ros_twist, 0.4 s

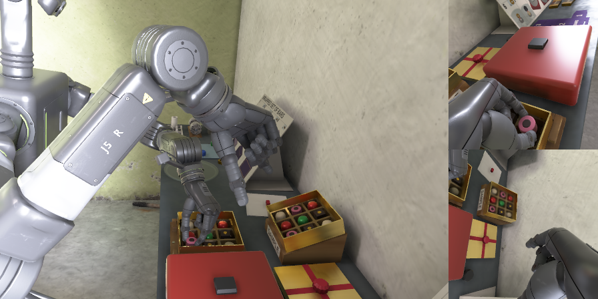R 499 -421 328, 44 -29 -85, 56 83 0, 72, tips 15 -12 123, 16 105 124, 6 44 75, -10 40 66, -21 39 60. L 436 -178 51, -25 -28 -93, -70 71 -3, 12, tips 15 -28 125, 15 -64 126, 7 -45 64, -11 -42 58, -22 -41 52. Base. Camera 362 -856 542, 18 92 -35, 98 -16 8

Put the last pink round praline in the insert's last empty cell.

right_twist: {linear: {x: 0.000, y: 0.000, z: 0.000}, angular: {x: 0.00, y: 0.00, z: 0.00}}
right_gripper: {position: 0.072}
right_thumb: {thumb_x: 0.000, thumb_y: 0.000, thumb_z: 0.000}
right_index: {index_x: 0.000, index_y: 0.000, index_z: 0.000}
right_middle: {middle_x: 0.000, middle_y: 0.000, middle_z: 0.000}
right_ring: {ring_x: 0.000, ring_y: 0.000, ring_z: 0.000}
right_little: {little_x: 0.000, little_y: 0.000, little_z: 0.000}
left_twist: {linear: {x: -0.001, y: 0.001, z: -0.006}, angular: {x: 0.00, y: 0.00, z: 0.00}}
left_gripper: {position: 0.000}
left_thumb: {thumb_x: 0.000, thumb_y: 0.000, thumb_z: 0.000}
left_index: {index_x: 0.000, index_y: 0.000, index_z: 0.000}
left_middle: {middle_x: 0.000, middle_y: 0.000, middle_z: 0.000}
left_ring: {ring_x: 0.000, ring_y: 0.000, ring_z: 0.000}
left_little: {little_x: 0.000, little_y: 0.000, little_z: 0.000}
cmd_vel: {linear: {x: 0.000, y: 0.000}, angular: {z: 0.000}}
